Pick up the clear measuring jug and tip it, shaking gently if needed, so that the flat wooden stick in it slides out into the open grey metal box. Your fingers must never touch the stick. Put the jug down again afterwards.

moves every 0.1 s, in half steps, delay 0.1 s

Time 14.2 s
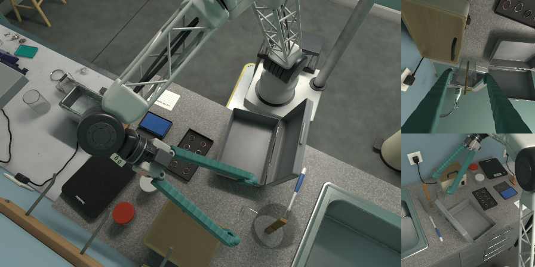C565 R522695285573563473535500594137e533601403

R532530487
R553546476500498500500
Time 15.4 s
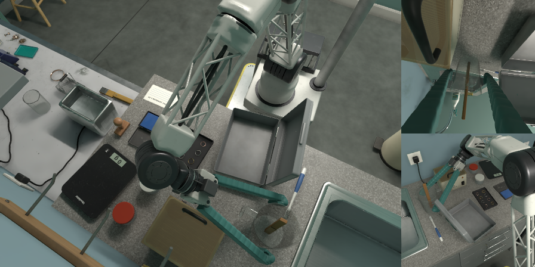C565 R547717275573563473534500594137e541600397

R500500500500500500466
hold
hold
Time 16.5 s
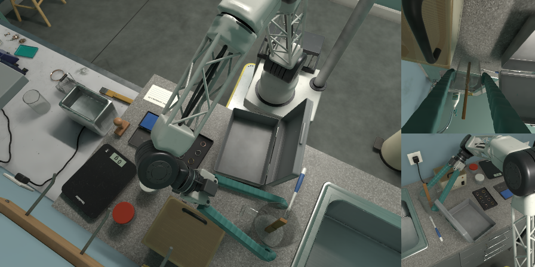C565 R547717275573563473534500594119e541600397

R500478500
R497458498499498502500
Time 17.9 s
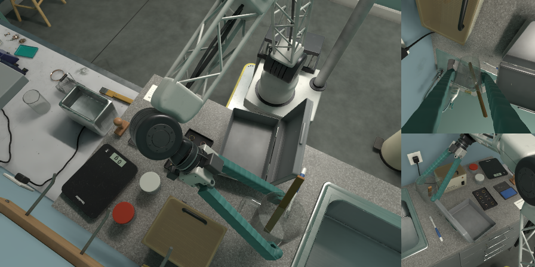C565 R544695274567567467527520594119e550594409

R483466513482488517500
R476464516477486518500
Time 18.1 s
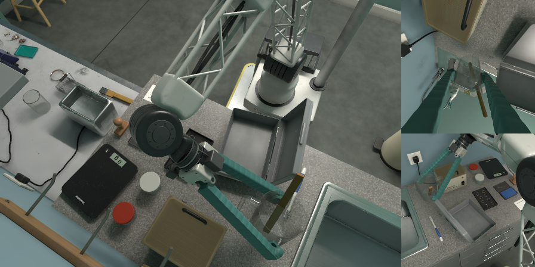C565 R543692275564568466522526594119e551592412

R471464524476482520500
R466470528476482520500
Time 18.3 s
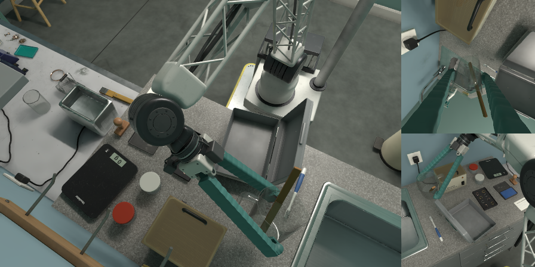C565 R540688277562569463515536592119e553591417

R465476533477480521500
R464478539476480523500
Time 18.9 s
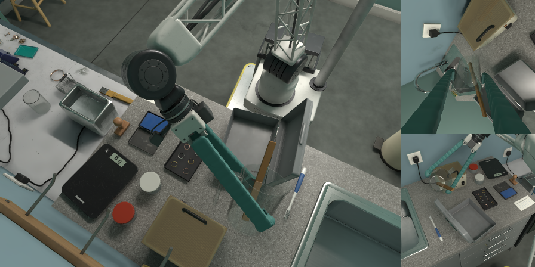C565 R529683290555571456485560579119e558587429

R477512566477480521500
R482518569479480522500
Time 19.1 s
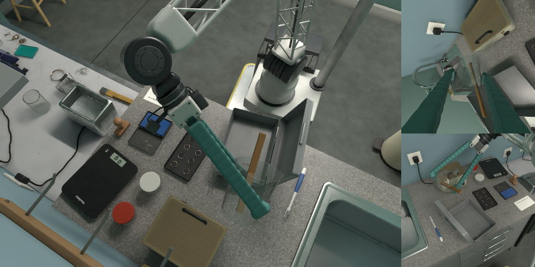C565 R525683296553571453475566571119e561586435

R487524572477480521500
R495528575477480521500
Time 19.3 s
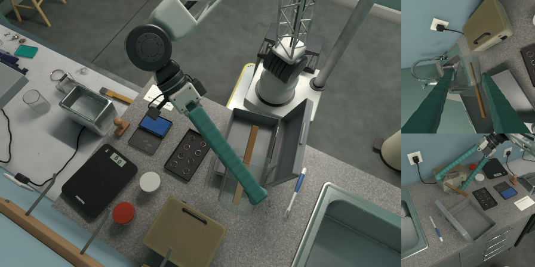C565 R524686303551570450466570563119e565584441

R503534575476482520500
R508538574476484520500
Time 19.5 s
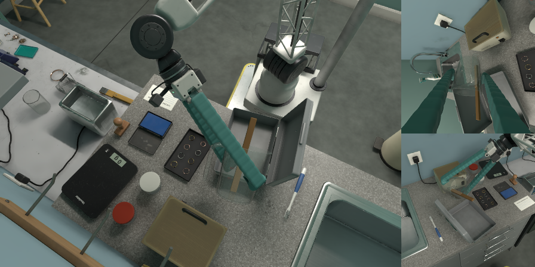C565 R523689311550568446457574552119e569583446

R515544571474486519500
R520544567474486519500
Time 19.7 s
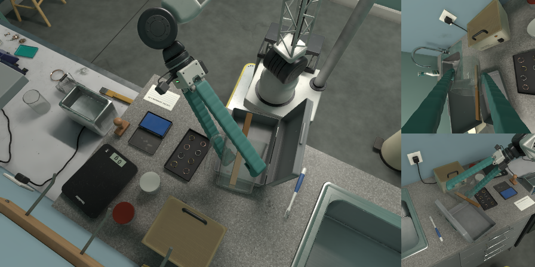C565 R524693319549564441450576542119e574582451

R520542558472488518500
R521536546472490515500
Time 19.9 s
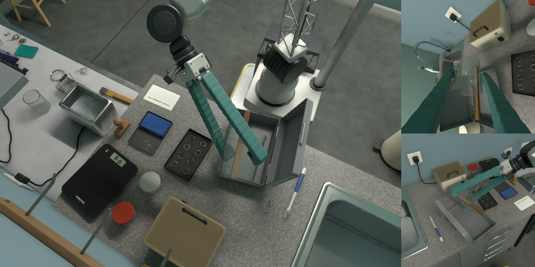C565 R526698326547560435444577531119e578582455

R514524530471492512500
R509512520469494511500
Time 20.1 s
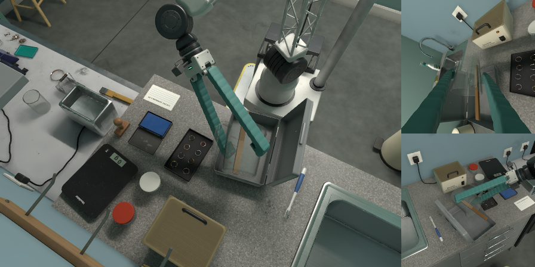C565 R528702330546554429440577520119e579582456

R507504516468496510500
R505498518466498509500
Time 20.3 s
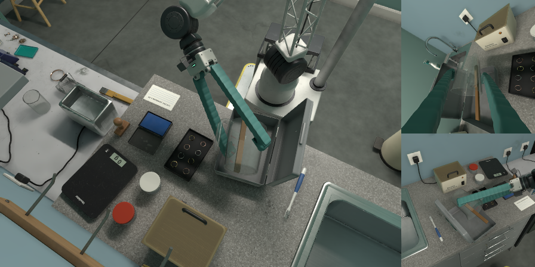C565 R529703332545547424437577509119e578582456

R505490527467498508500
R506484532467498508500
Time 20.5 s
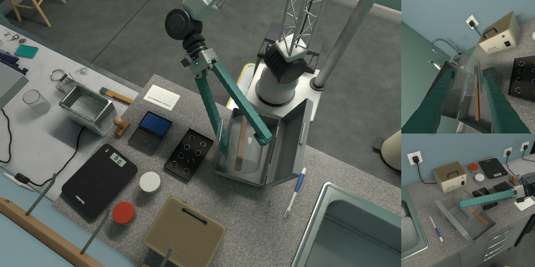C565 R530702334544537418434575499119e576582456

R506478532470498507500
R506478528475498506500
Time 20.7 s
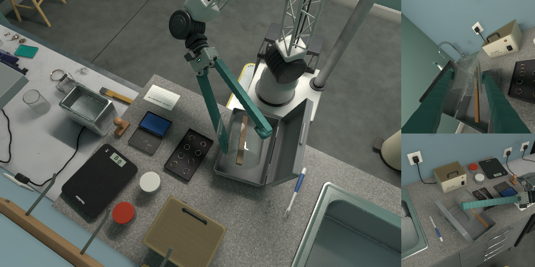C565 R530700337542528414432573490119e574582456

R505482522483496504500
R502486515487498501500
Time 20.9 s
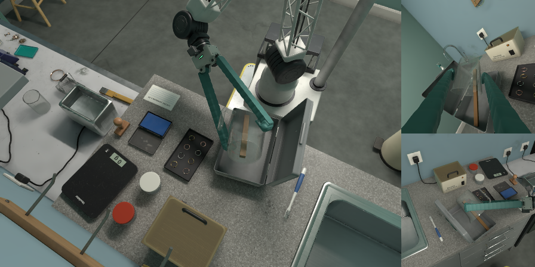C565 R531698340542521412431570484119e572582456

R500492507
R501496503497498501500
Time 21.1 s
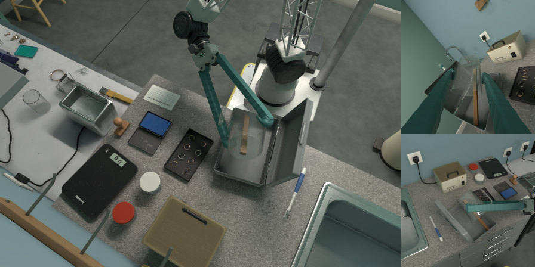C565 R531697342542518411430569481119e570583456

hold
R500500500
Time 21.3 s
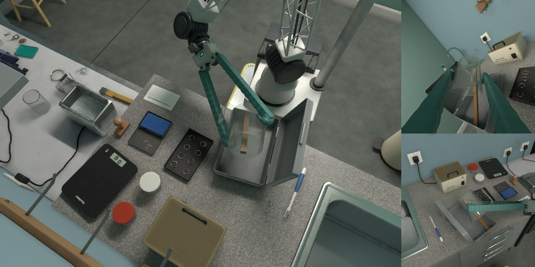C565 R531697342543518412430569480119e570583456

hold
R500500500500502500500
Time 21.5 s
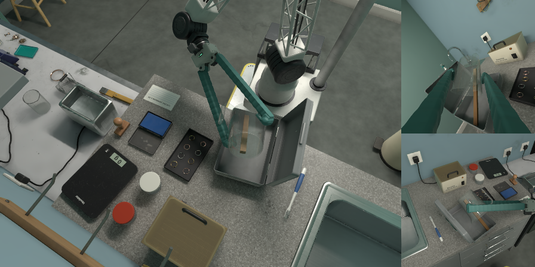C565 R531697342543518412430569480119e569583456

R501500498
R500502486498500499500
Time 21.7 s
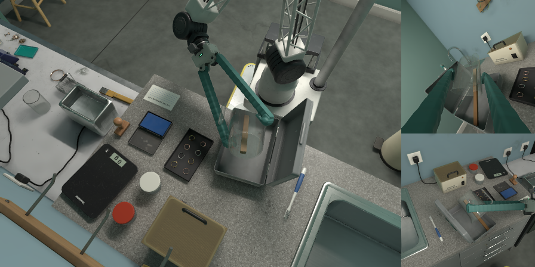C565 R531697342543518411430569480119e570583456

R494506468497500501500
R487510449494500501500
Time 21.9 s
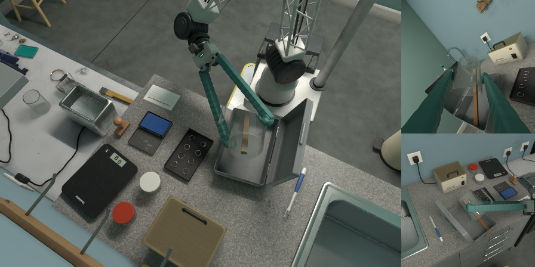C565 R531697340543517411430569480119e567583455

R486510437489500503500
R485508429487502501500
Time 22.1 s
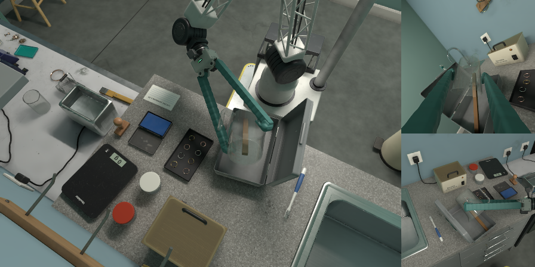C565 R530698334543516411430568478119e561584452

R485506429486502503500
R486502437489502503500
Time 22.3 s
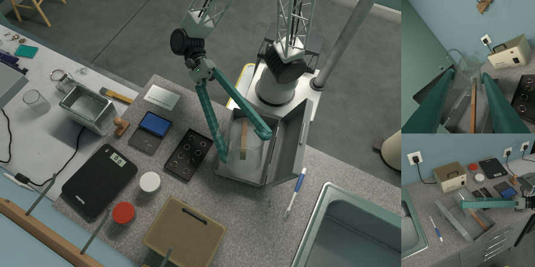C565 R528699326543512411430567474119e554585447

R486496444492502502500
R489488453
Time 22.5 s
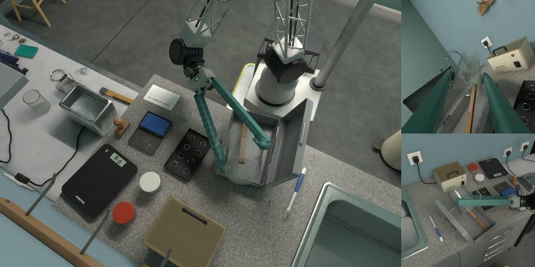C565 R527699320544509410429565472119e550587444

R492482460
R492476467
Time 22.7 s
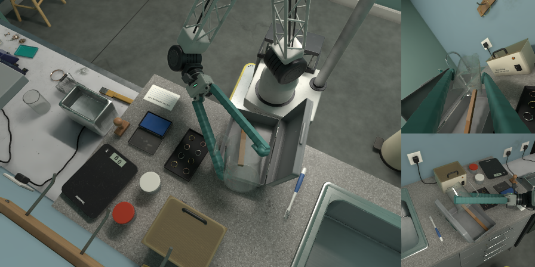C565 R526698315543508410429564471119e550587442

R493472470
R494472475
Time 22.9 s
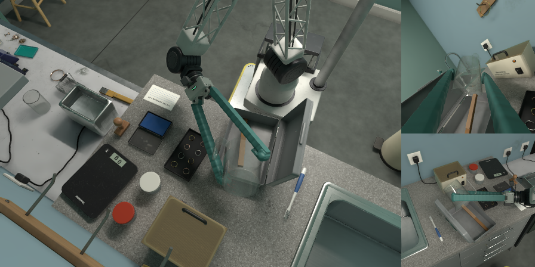C565 R525696312543508410429564472119e552586442

R496476481
R496486491
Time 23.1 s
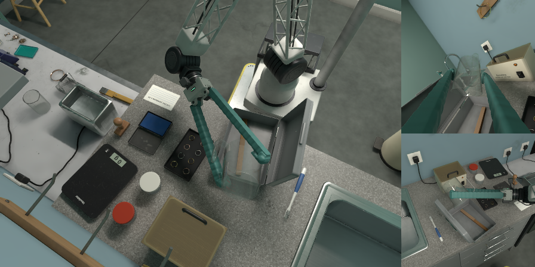C565 R525693309543508410429564472119e553586442

hold
hold
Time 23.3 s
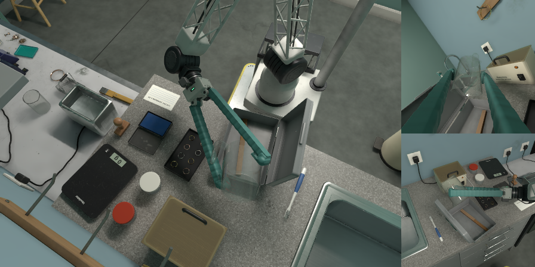C565 R524692308543508410429564472119e554586442

R500500500508500498500
R498498499517500496500
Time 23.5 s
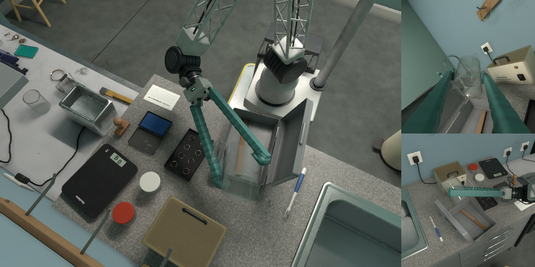C565 R524692308542508410429565472119e554586443

R498496496528502494500
R494494491534504491500
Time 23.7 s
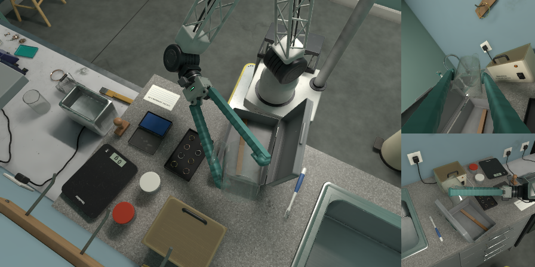C565 R524692308543514411430568477119e559585445

R490490486538506488500
R487486483536508487500
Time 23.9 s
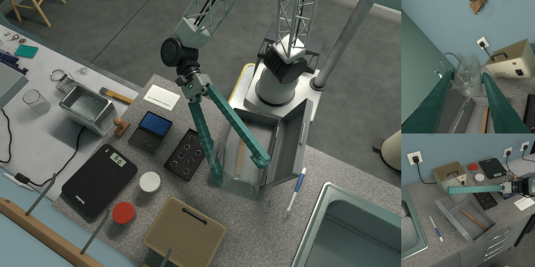C565 R523691307543524413433573487119e566583448

R487482480535510486500
R491482477531512484500
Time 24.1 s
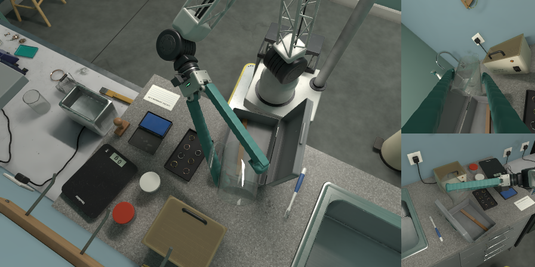C565 R522690305543534416436577499119e570583449

R492480476531514481500
R494482472532514480500
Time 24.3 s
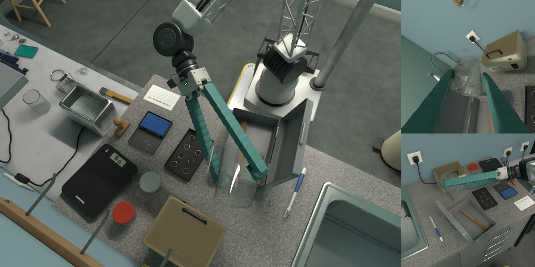C565 R521688302541542419441580512119e572583450

R498482470530514479500
R500480469528514478500
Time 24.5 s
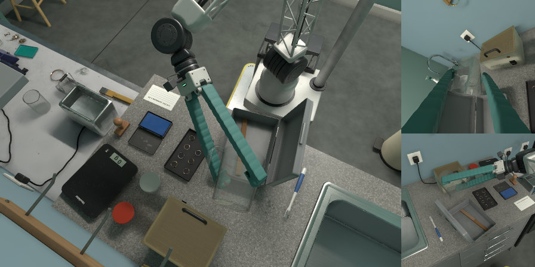C565 R520686299541549423448582525119e573583449

R508482469527514477500
R510484469527514477500
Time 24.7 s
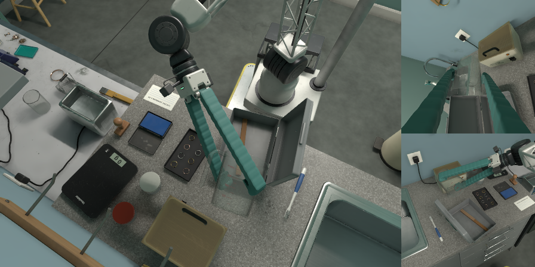C565 R520684296541554427456582536119e572583448

R516486467525516475500
R519488470525516475500
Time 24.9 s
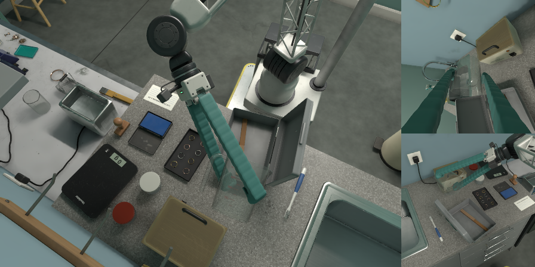C565 R522683293542559431465581547119e571583445

R524492470523514474500
R526494469524514473500
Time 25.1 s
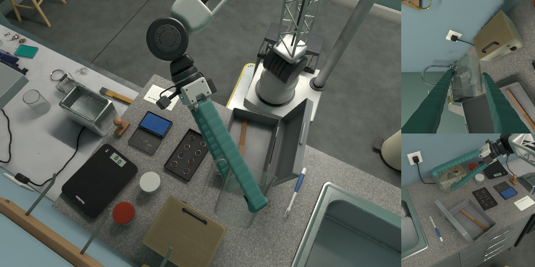C565 R524682290543562434474578557119e569583443

R529498469524514473500
R531502470524514473500
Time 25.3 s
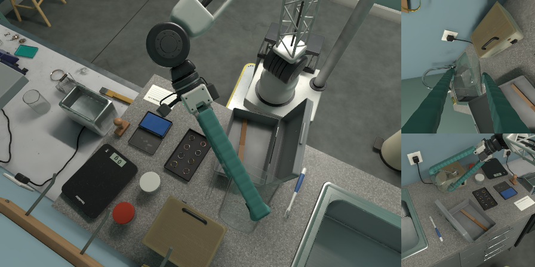C565 R527681286546564438485574565119e567584439

R533508474526514474500
R533512474526514474500
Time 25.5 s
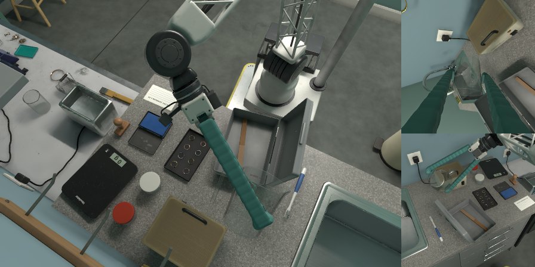C565 R530682283548565442495569573119e565585435

R535516475526514474500
R534522476526512474500
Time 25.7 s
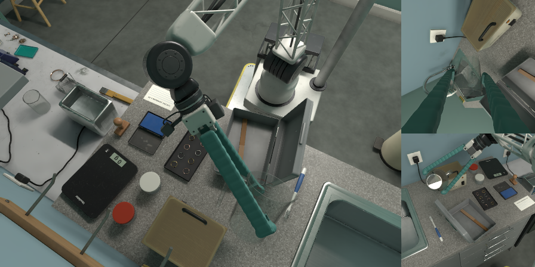C565 R534683281551567446505561579119e562586431

R532528480526510474500
R528532482528510475500
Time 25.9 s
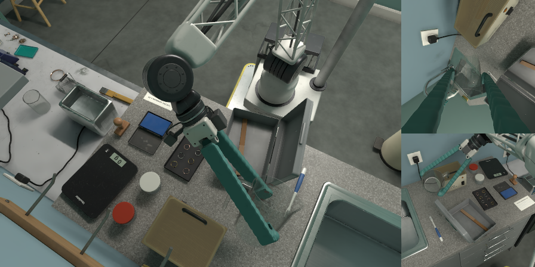C565 R537686278555567450514552585119e559588426

R528538485528510475500
R526544485529510476500
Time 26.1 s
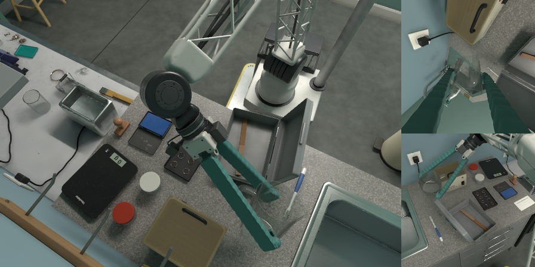C565 R540689276559567455521541589119e556589420

R522548488531508477500
R520552491531506477500
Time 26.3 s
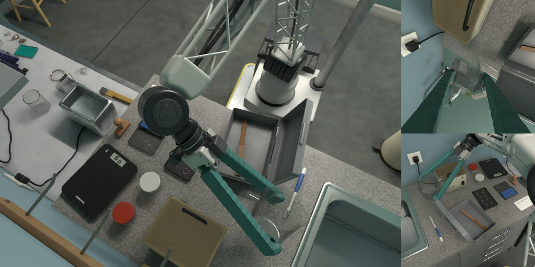C565 R543694275563566460528529592119e552592413

R518564495531506477500
R515574498530506479500
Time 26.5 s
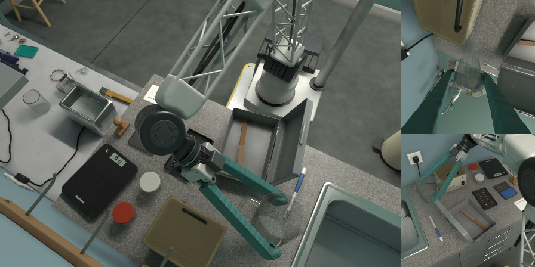C565 R545700274568565467531515594119e547595406

R511574502521502485500
R507564504511500493500
